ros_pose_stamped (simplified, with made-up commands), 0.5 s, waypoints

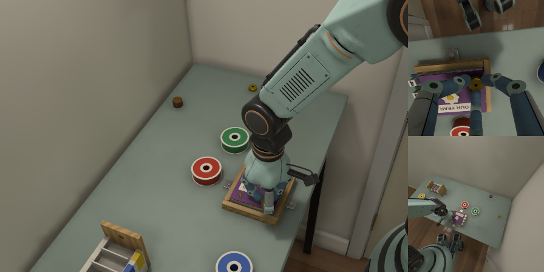R 242 -150 49, 0 0 -100, 85 52 0, 19, tips 0 -17 146, 15 9 146, -15 9 146. Base. Camera 283 425 816, 9 -71 -70, -100 -5 -8
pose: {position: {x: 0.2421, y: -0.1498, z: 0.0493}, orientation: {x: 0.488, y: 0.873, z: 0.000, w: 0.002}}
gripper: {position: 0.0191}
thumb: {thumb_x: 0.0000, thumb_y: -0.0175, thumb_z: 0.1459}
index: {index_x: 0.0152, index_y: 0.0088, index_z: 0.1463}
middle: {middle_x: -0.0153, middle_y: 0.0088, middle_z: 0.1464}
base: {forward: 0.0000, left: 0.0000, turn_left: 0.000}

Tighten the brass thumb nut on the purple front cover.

pose: {position: {x: 0.2420, y: -0.1498, z: 0.0493}, orientation: {x: 0.868, y: 0.497, z: -0.001, w: 0.002}}
gripper: {position: 0.0045}
thumb: {thumb_x: 0.0000, thumb_y: -0.0073, thumb_z: 0.1412}
index: {index_x: 0.0011, index_y: 0.0011, index_z: 0.1386}
middle: {middle_x: -0.0006, middle_y: 0.0002, middle_z: 0.1384}
